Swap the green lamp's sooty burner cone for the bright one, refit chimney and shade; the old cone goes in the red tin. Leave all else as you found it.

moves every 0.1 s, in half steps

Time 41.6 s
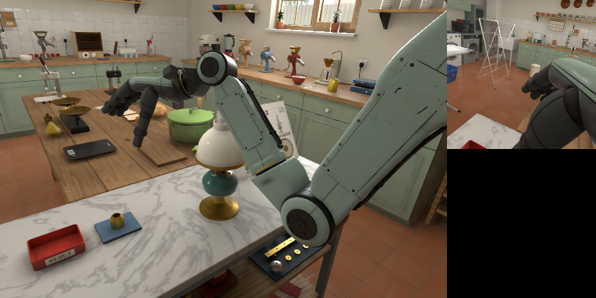C525 R442555406444581483433468567115t519487648i527625649m505626650r484626645e544575353

hold
Rm500498500
Ri497500500m500477498r500488501
Ri495500500m501448482r500451492
Ri493500499m502436455r502430465
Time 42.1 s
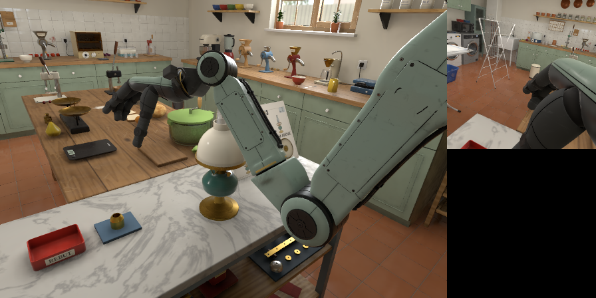C525 R442555406444581483433468567098t519487648i523624649m506585640r483591643e544575353

Rm502454450r503441438
Rm502480465r504473445
Rm501496486
Rm500498492r500500491
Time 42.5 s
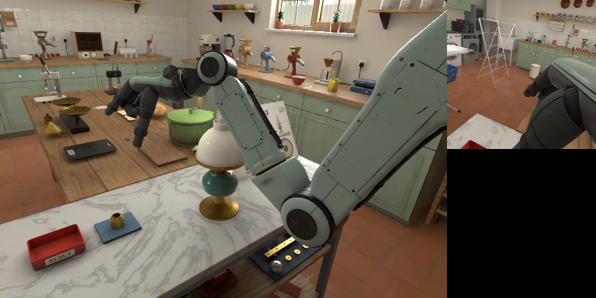C525 R442555406444581483433468567081t520487647i520621650m508553595r487549581e544575353

Ri500501500m500500494
R507496504500504500500t500503501i500497500
R517492510497508501500t500507501i500494500
R535484519495516501500t500510501i500491500
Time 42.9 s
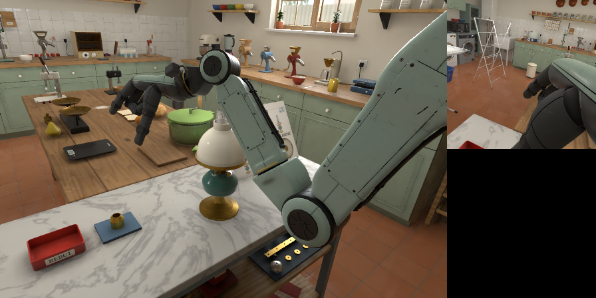C525 R445553408443581485436468570073t520492649i520615650m508553590r487548580e545576353

R554474530492526502500t500511500i500495500
R566470534490530501500t500504500i500496500
R569470536490532501500t500504500
R570472539491534499500t500504500i500496500
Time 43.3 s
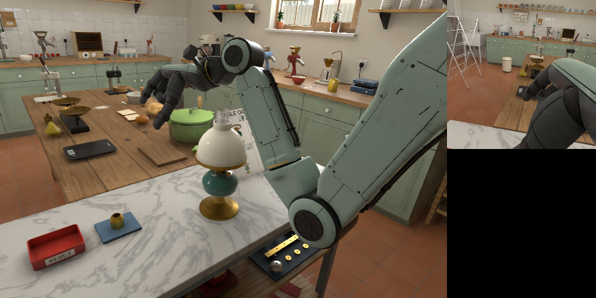C525 R457548415439579492453473584063t520499649i520611650m508553590r487548580e548576353

R571476542491532499500t500513501i500488501m500500497r500500497
R571482542490532501500t500501500i499500500m500499500r499500500
R570488539490532501500m500500501r500500501
R566492537491532499500i500506499
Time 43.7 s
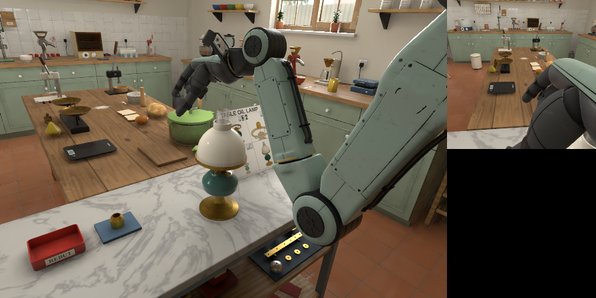C525 R475543425438578502478480595058t520503649i519609650m508552589r486548580e550576354

R563496535491532499500
R563502535490532501500
R565506536490532501500
R566508537491534499500
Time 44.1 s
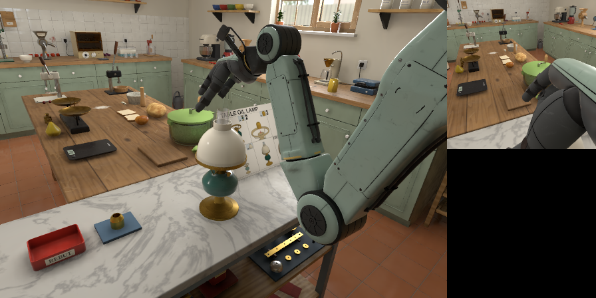C525 R489544433438578512503487599059t520502649i520609650m508553590r487548580e553577355

R568512538491534499500
R567514540490532501500
R569514541490532501500
R569512541491534499500
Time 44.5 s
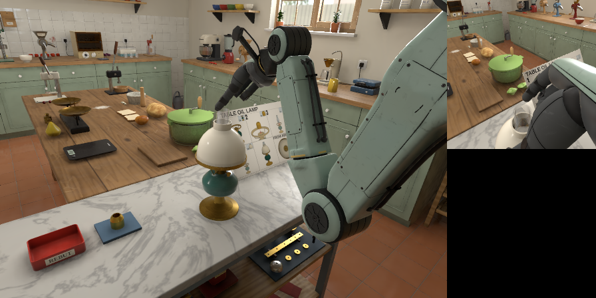C525 R505547443441578521528495596059t520502649i520609650m508553590r487548580e555577356

R567512540491534499500
R556512531491526499500
R538508522494518499500
R521504512498512499500
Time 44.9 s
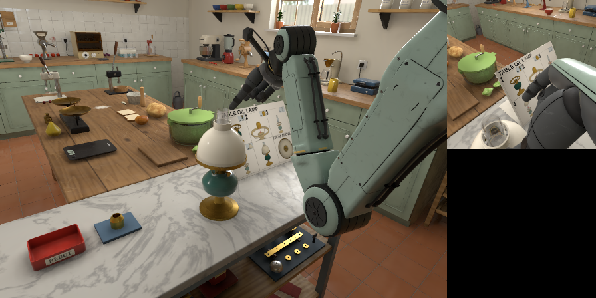C525 R516549449445579527544500590059t520502649i520609650m508553590r487548580e556576359

R507502504
hold
hold
R492512505t500502500i500497500
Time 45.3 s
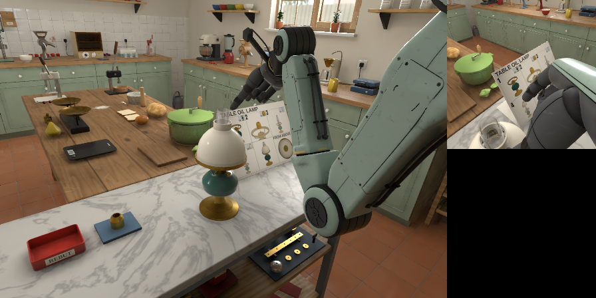C525 R516549449446579528545500589059t520502649i520609650m508553590r487548580e557576359

R483528509t500505500i500494500
R472546512i500494500
R465560516498502499500t500504500i500494500
R458566519t500504500
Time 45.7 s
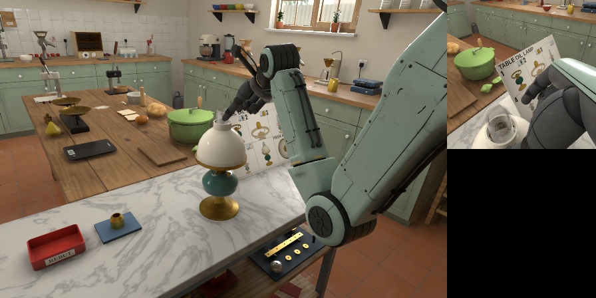C525 R510560453447580527546500589051t520507649i520602650m508553590r487549580e557577354

R458564519t500504500
R469550517t500502500i500497500
R479532511t500508500i501490500m500500497r500500497
R491514504t500501500i500501500m500499500r499500500
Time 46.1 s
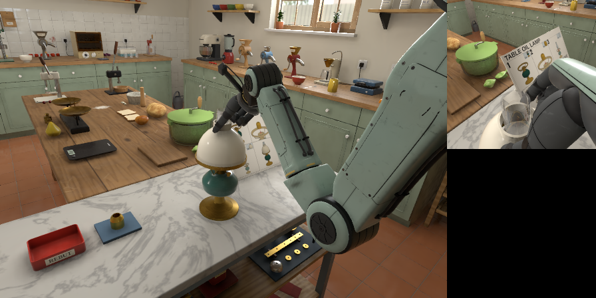C525 R503570456447580527546500589041t520513649i520595650m508553588r487549578e557578351

Rr500500501
R500500500i499506500m500500501
hold
Rt500502500i500497500
Rt499506500i500494500
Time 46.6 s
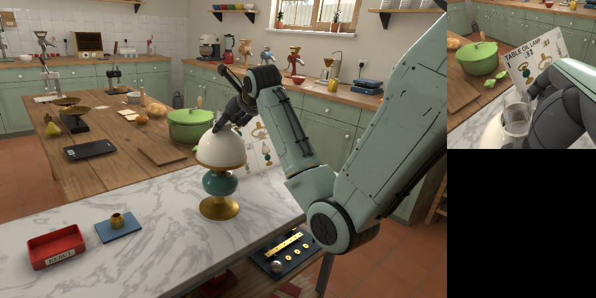C525 R503570456446580528546500589046t520512649i519600650m508552589r487549580e557578351

Rt499509500i500491500
Rt500511500i500490500
Rt500501500i500498500
Rt501508499i501492499m500500499r500500498
Rt502520496i503480496m500500496r500500496
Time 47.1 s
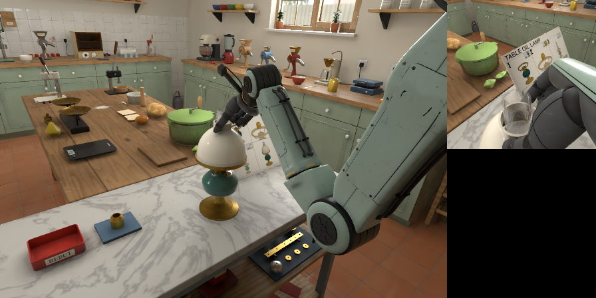C525 R503570456446580528546500589034t519519649i520592650m508553589r487549580e557578351

Rt502532492i504469492
Rm500500496r500500496
Rt502534492i504467492m500500496r500500497
Rt503533492m500500496r500500497
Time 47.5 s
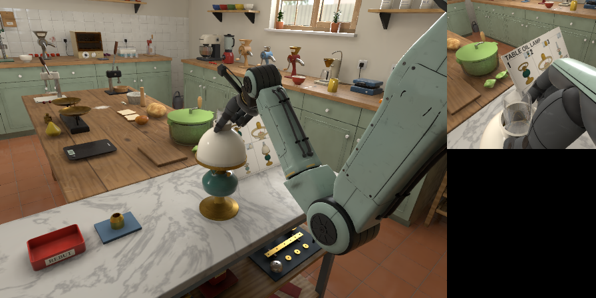C525 R503570456447580528546500589031t519521648i519591649m508553584r487549575e557578351

Rm500500496r500500497
hold
R501498498m500500496r500501497
R501490498e500490500
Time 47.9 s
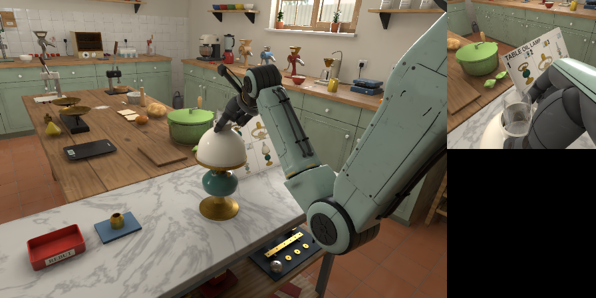C525 R503570456447580528546500589032t519521649i519590650m508553580r487549572e557578351

R500474500m500501497r500501497e500474500
R500458500e499462502
R501452498r500501498e498458503
R501456498e500460500
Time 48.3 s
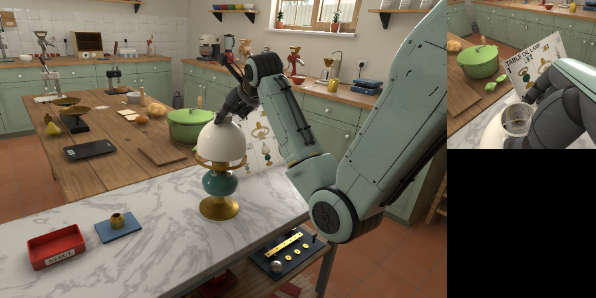C525 R503562456447580527546500589032t519521649i519590650m508554576r487550568e557571351

R500470500r499502499e501468498
hold
hold
hold
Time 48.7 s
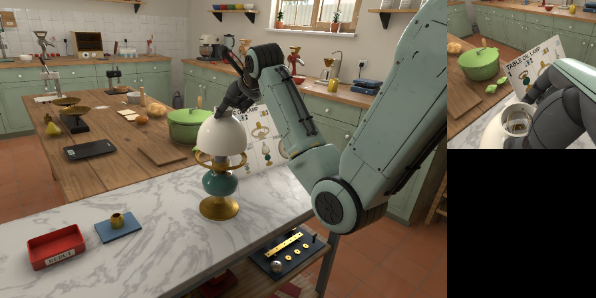C525 R503559456447580527546500589032t519521649i519590650m508554576r486552567e557567351

hold
hold
R503484499
R503466499
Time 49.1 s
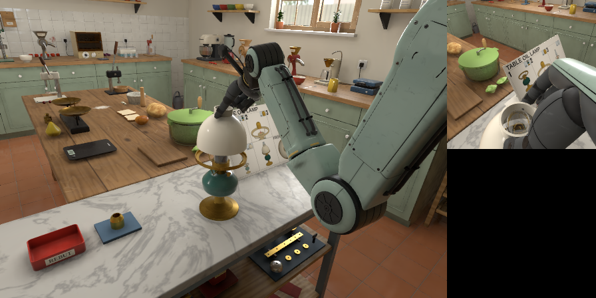C525 R503558456447580527546500589032t519521649i519590650m508554576r486552567e557567352

R500442500
R498422499
R498412496
R492410490
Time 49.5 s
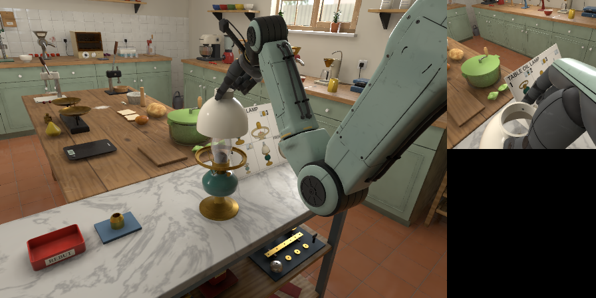C525 R503542456446580528546500589032t519521649i519590650m508554576r486552567e551563361

R480414479
R467422466500496500500
R452438451500486500500
R439456438500474500500
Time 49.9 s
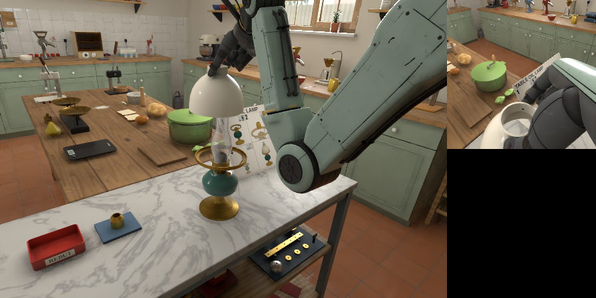C525 R496526448445580526542500591032t519521649i519590650m508554576r486552567e542558369

R433474433500472500500
R434492431500476500500
R431504429499476502500
R431514429499476502500
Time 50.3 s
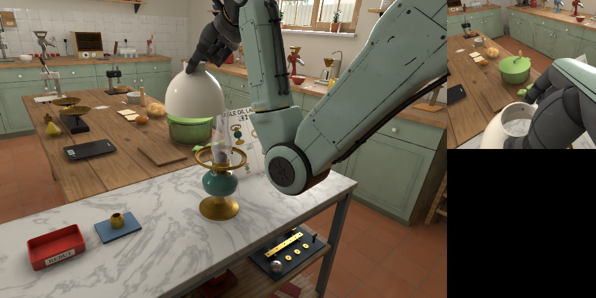C525 R481524433441580515524500597032t519521649i519590650m508554576r486552567e536558365

R435534434500476500500
R442554440500476500500
R456574453499484502500
R472590469
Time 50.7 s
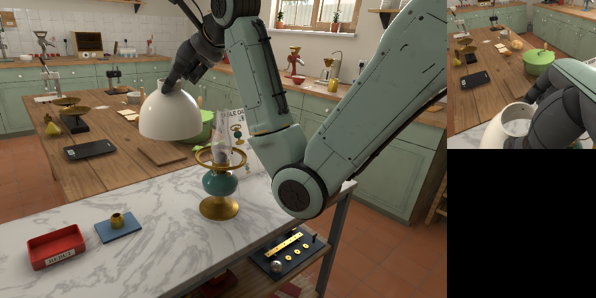C525 R468535419440580506509499600032t519521649i519590650m508554576r486552567e540563353

R486600485
R495604492
R501606498
R502606501
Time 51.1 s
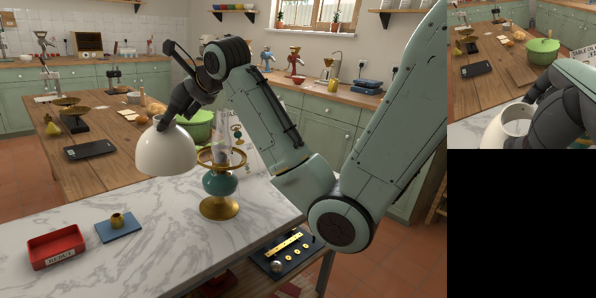C525 R466558417440580505508500600032t519521649i519590650m508554576r486552567e554568341

R502606501
R502606501
R503606499
R504604500
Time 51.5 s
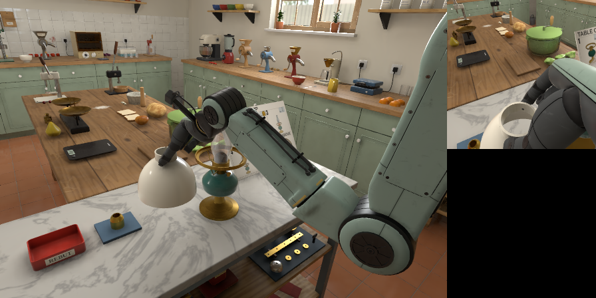C525 R465582417440580505508500600032t519521649i519590650m508554576r486552567e564570333

R503604502
R502604501
R502602501
R503592499
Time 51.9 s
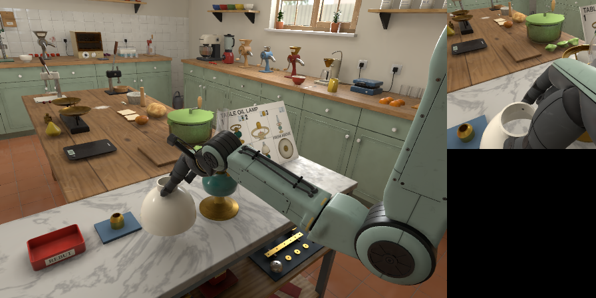C525 R465605417440579505508500600032t519521649i519590650m508554576r486552567e568570330

R504566500
R504540500
R502518501
hold
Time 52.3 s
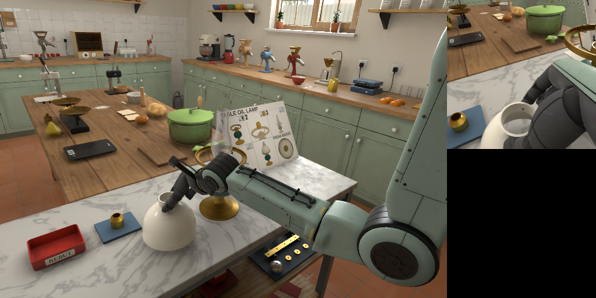C525 R466616417439579505509500600032t519521649i519590650m508554576r486552567e568570330

hold
hold
R500504500
R500512500
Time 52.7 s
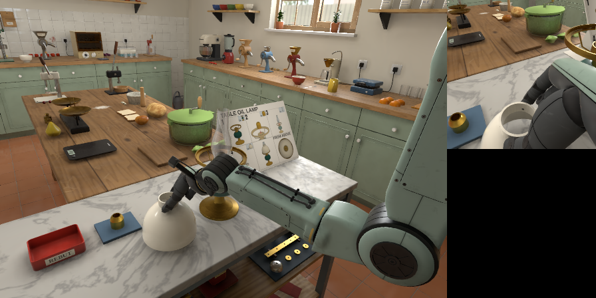C525 R465616417439579506509500600032t519521649i519590650m508554576r486552567e568570330

R503520499
R503524499
R500520500
R500514500
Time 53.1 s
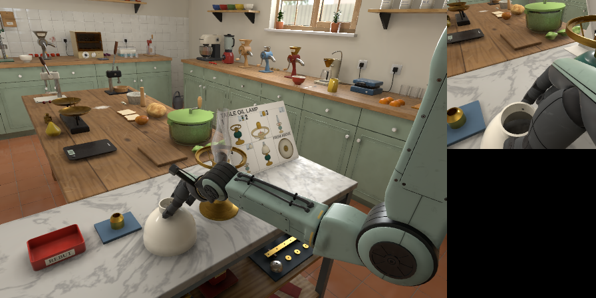C525 R466621417440579505509500600032t519521649i519590650m508554576r486552567e568570330

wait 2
Rt503526495i504475495
Rt501509499i501491499
R500500500t500499500i500501500
R502498501
R508488498
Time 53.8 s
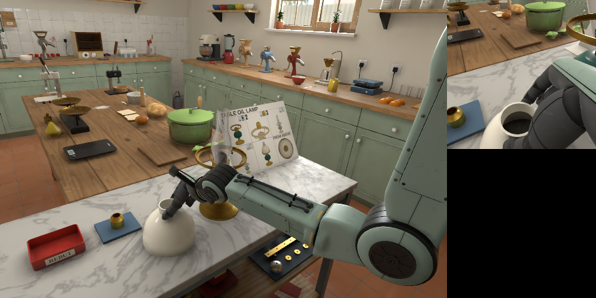C525 R466622417439579506509500600035t519518649i519592650m508554576r486552567e568570330

R520474498t500500499i500501500
R536452498t500497500i500502500
R551434500t500494500i500506500m500499504r500498503
R557422506499506497500t500492500i500509500m500500507r501497507
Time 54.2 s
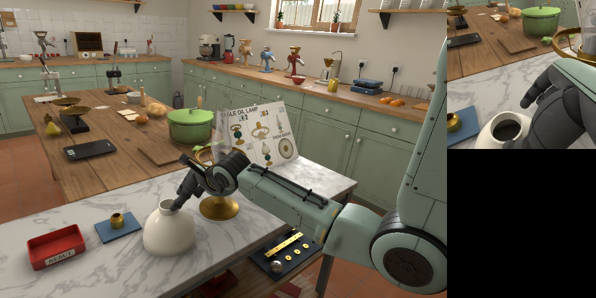C525 R472614417439579506509500600037t519517648i519594650m508554576r486552567e573570326

R561418511499512495500t501493500m500500507r501497508
R559416514499514495500m500500507r501498507
R559416514499514495500m500499506r500500505
R559416514499514495500r500500504
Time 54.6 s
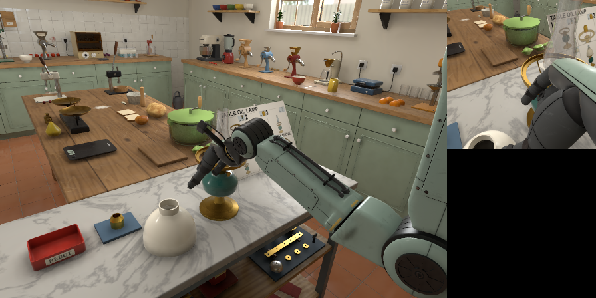C525 R487593420443581511519500598049t520509648i519602650m508553587r487548577e575570323

R561416515499514495500m500500503
R560414517499514495500t500501500
R557416522499514495500
R552418533497514494500
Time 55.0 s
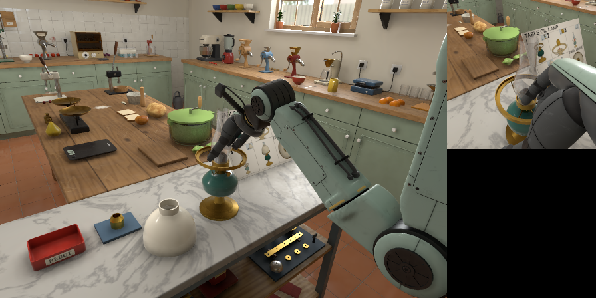C525 R501574424447583516529500596049t520509648i519602650m508553590r487548580e572570325

R549422547497516494500
R540430563497516494500
R530440578499514495500
R521452587499512495500
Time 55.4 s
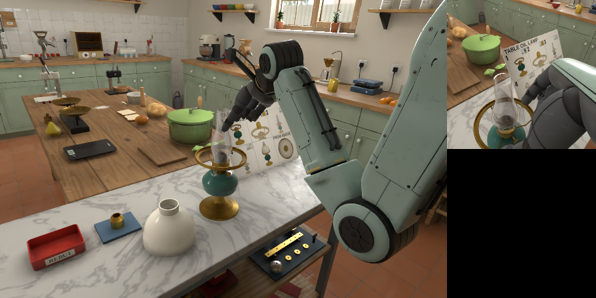C525 R510559437452585520540501592049t520510648i519602650m508553590r487548580e562569341

R512462582499512495500
R507472560500510496500
R504484537500506496500
R501492517
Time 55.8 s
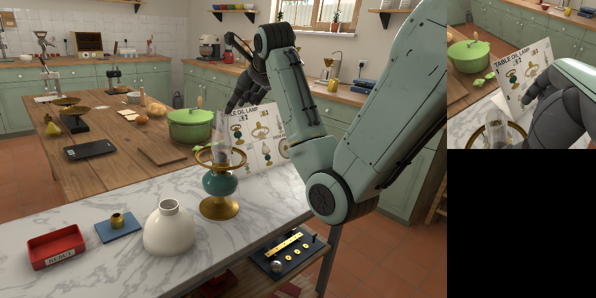C525 R512553451456587522545500589049t520510648i519602650m508553590r487548580e555566356

hold
hold
R500500500
R500502500t500503500i501499500
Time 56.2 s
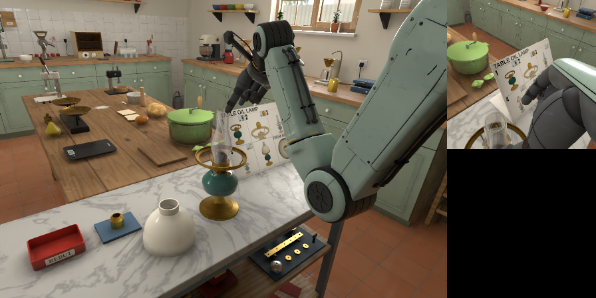C525 R512552452457587522546500589048t520510648i519602650m508553590r487548580e555565356

R496510502t500506500i501495500
R490520506i500492500
R481536509t500505500i500495500
R474550513t500504500i500495500
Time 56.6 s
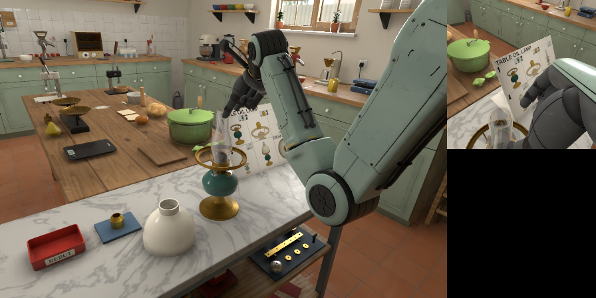C525 R509559453457587522546500589039t520516648i519595650m508553590r487548580e555566355

R471556513t500504500
R474554513t500502500i500497500
R481542509t500512499i501487499m500500497r500500498
R487526506t500501500i500499500m500499500r499500500
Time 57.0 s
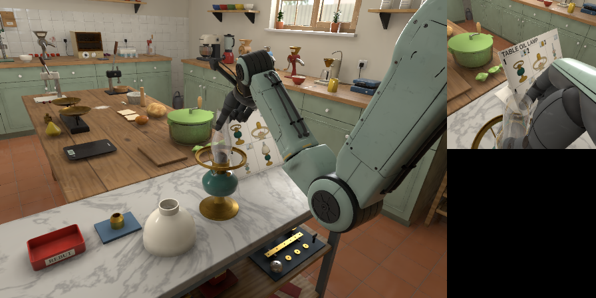C525 R504569456457588522546500589027t520524648i520587650m508552588r487548579e555567352

R494510503m500500501r500500501
Rr500500501
R500500500
hold
Rt500502500i500498500
Rt500506500i500495500
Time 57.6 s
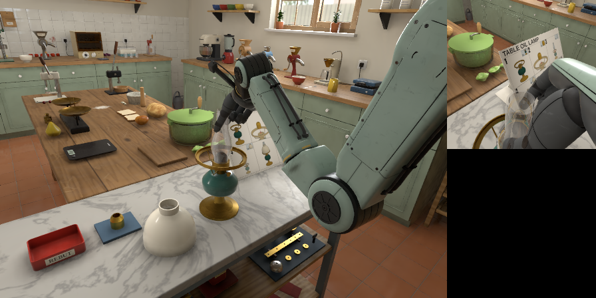C525 R503570456457587522546500589032t520521648i520591650m508552590r487548580e555567351

Rt500509500i500491500
Rt500511500i500490500
Rt500504499i500495499m500500499r500500499
Rt501511498i502489497m500500496r500500497
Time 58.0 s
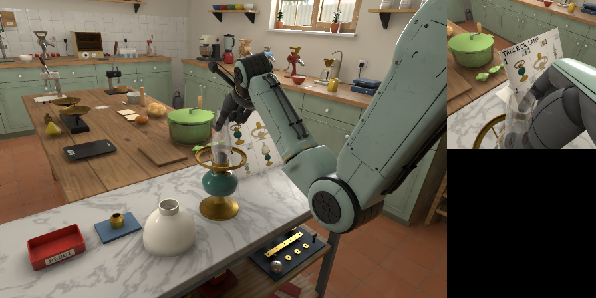C525 R503570456457587522546500589022t520527648i520584650m508553589r487548579e555567351

Rt502519496i503481495r500500496
Rt502520495i503481495m500500496
Rt502521495i503480495m500500496r500500497
Rt501521495m500500496r500500497
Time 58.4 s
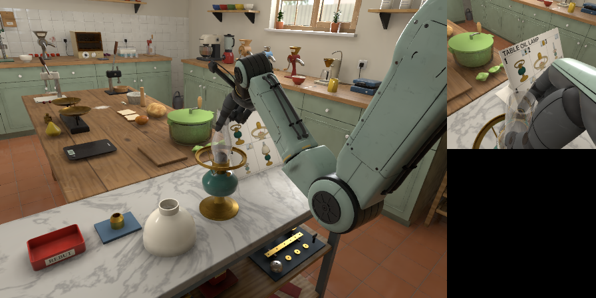C525 R503570456457587522546500589020t520529648i521583650m508553584r487548575e555567351

Rm500500496r500500497
Ri502479495m500500496r500501497
Rm500500496r500501497
R500496500
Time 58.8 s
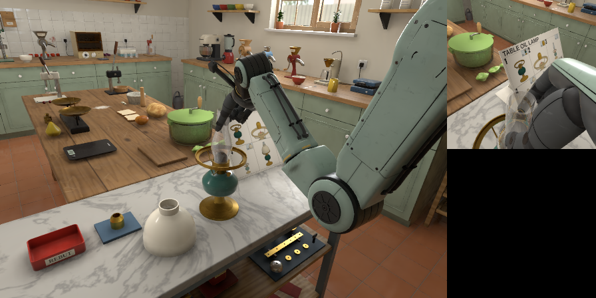C525 R503570456457587522546500589020t519529649i520583650m508553579r487549571e555567352

R500486500m500501497r500501497
R500468500
R500440500
R504420500r500502499
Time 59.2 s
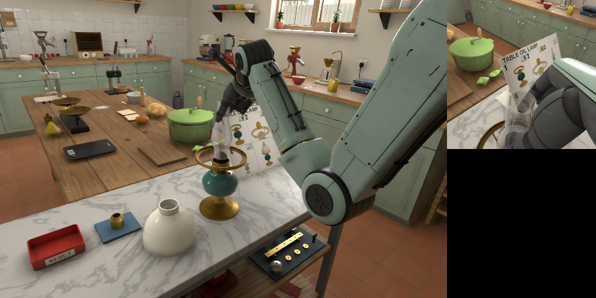C525 R503560456457587523546500589020t519529649i520583650m508554576r487550568e553566355

R517428507500502500500
R535450516500506500500
R559478526500512500500
R577498534500518500500
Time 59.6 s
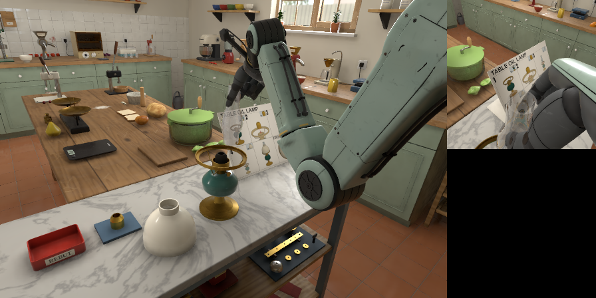C525 R513551461458587526552500585020t519529649i520583650m508554576r487552568e552563362

R589512539500522500500
R592520541500522500500
R588534540500524500500
R578550537500524500500
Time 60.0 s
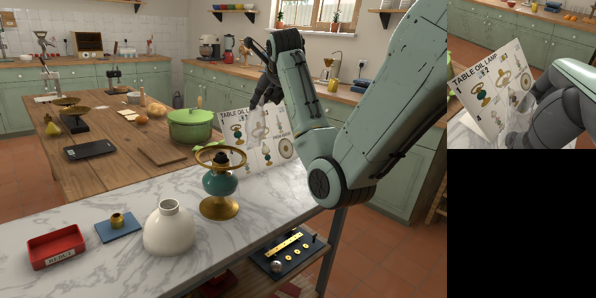C525 R533557470462587532566501575020t519529649i520583650m508554576r487552568e558564363

R563572528501516498500
R548588521501508498500
R528598512
R511606504
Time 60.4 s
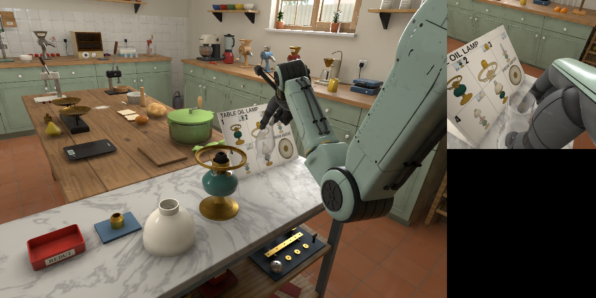C525 R543577474464587534570501572020t519529649i520583650m508554576r487552568e562566356

R503608499
R498606499
R497604498
R497594498
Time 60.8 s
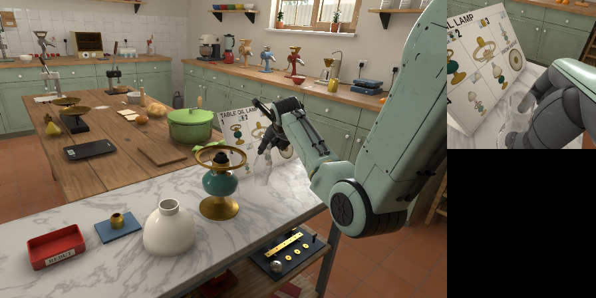C525 R543601474465587534570501571020t519529649i520583650m508554576r487552568e564568349

R497570498
R497542498
R499520497
hold
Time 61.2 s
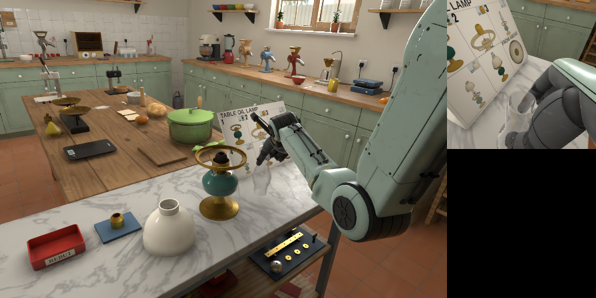C525 R543609474465587534570500571020t519529649i520583650m508554576r487552568e565568347

hold
hold
R498506499
R500514500
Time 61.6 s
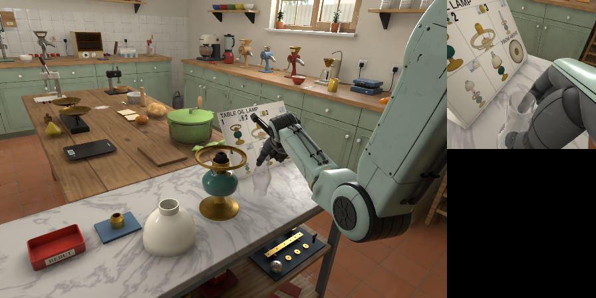C525 R543610474465587534570500571020t519529649i520583650m508554576r487552568e565569347

R500522500
R500524500
R500520500
R500512500
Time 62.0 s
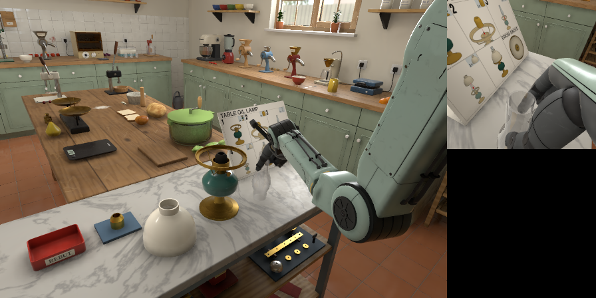C525 R543614474465587534570500572020t519529649i520583650m508554576r487552568e565569347

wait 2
Rt501516496i502485496
Rt501505499i501495499
Rt500499500i500501500
R500498500
R503490495
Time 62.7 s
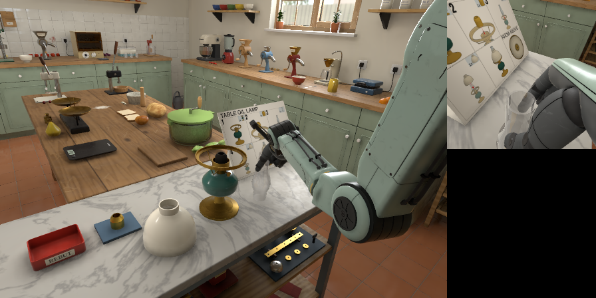C525 R543615474465587534570500571023t520527649i520584650m508554576r487552568e565569347

R510476492t500499500i500501500
R519452483t500497500i500503500
R525434473t500493500i500507500m500499504r500498503
R524428468t500491500i500509500m500499508r500499506
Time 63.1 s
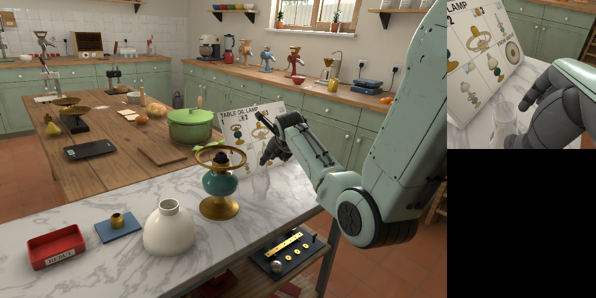C525 R546605470465587534570500571028t519524649i520588650m508553577r487552568e566569343

R516430470t500490500i500510500m500498509r500499506
R486444473500494500500t500490500i500510500m500500507r500499507
R454460473500486500500t500492500i500508500m500500505r500498505
R428468472498482499500r500498505
